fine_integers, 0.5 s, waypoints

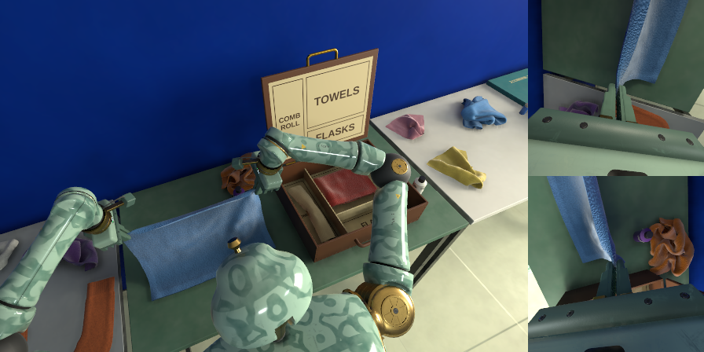R 557 -117 220, 21 21 -95, 98 0 22, 4. L 558 272 218, 21 -14 -97, -98 0 -22, 4. Base. Camera 17 48 924, 62 -22 -75, -38 -93 -5
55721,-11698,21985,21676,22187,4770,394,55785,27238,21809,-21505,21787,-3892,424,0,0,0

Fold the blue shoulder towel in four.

59465,-11761,18970,21967,22376,4370,141,59503,27229,18882,-21803,21953,-3470,160,10,18,-1
